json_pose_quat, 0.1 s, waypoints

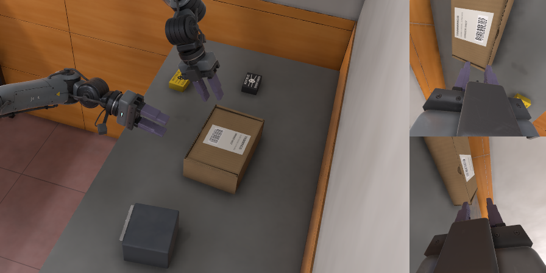R 455 -47 121, 98 -8 -17, 17 -1 98, 40. L 551 89 146, 47 -4 -88, -88 7 -47, 35. Camera 787 -932 1092, -16 66 -73, 95 30 6
{"right": {"position": [0.455, -0.047, 0.121], "rotation": [0.472, 0.562, 0.520, 0.436], "gripper": 0.040}, "left": {"position": [0.551, 0.089, 0.146], "rotation": [0.164, -0.656, 0.714, -0.179], "gripper": 0.035}}

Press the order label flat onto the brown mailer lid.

{"right": {"rotation": [0.469, 0.562, 0.519, 0.440]}, "left": {"position": [0.541, 0.115, 0.155], "rotation": [0.165, -0.660, 0.711, -0.176], "gripper": 0.040}}
